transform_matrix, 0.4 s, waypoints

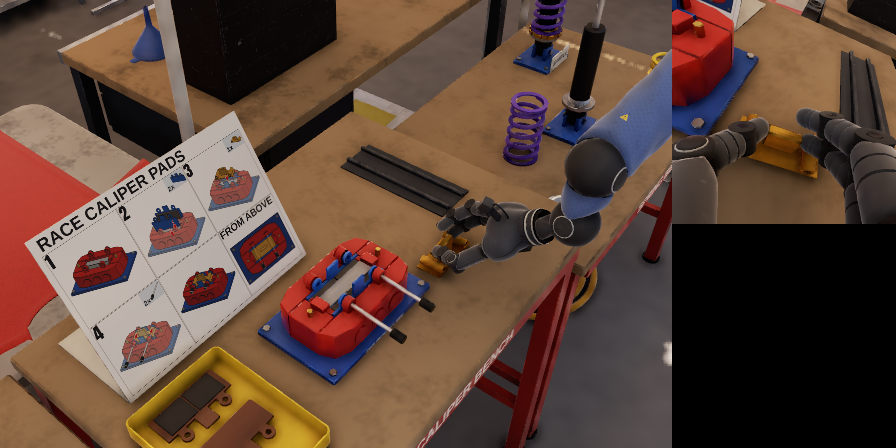R 770 -147 50, 80 11 -58, 29 -93 23, 30, tips 0 -27 178, 15 22 178, -15 29 179. Base. Camera 220 689 1000, 52 -52 -68, -72 -69 -2
matrix: 0.518 0.293 0.804 0.770 0.354 -0.929 0.110 -0.147 0.779 0.228 -0.584 0.050; gripper: 0.030; thumb: 0.000 -0.027 0.178; index: 0.015 0.022 0.178; middle: -0.015 0.029 0.179
base: 0.000 0.000 0.000

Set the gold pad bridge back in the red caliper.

matrix: 0.518 0.293 0.804 0.770 0.354 -0.929 0.110 -0.147 0.779 0.227 -0.585 0.052; gripper: 0.000; thumb: 0.000 0.000 0.166; index: 0.015 0.005 0.171; middle: -0.015 0.002 0.169
